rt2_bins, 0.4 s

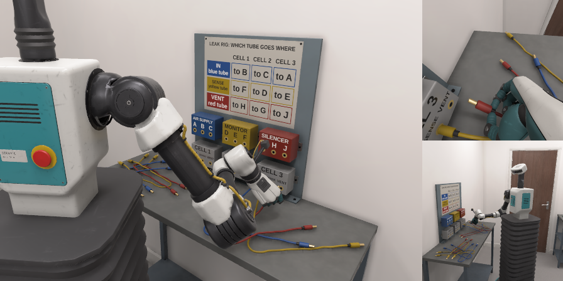R 368 -525 58, 61 -16 -78, -59 -74 -32, 0, tips 17 35 106, 19 55 107, 6 45 63, -10 43 57, -22 42 51. Base. Camera -603 -378 636, 93 6 -36, 7 -100 1

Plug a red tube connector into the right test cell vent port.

0 138 128 112 129 124 135 255 128 129 128 128 127 128 128 128 128 128 128 128 128 128 128 128 128 128
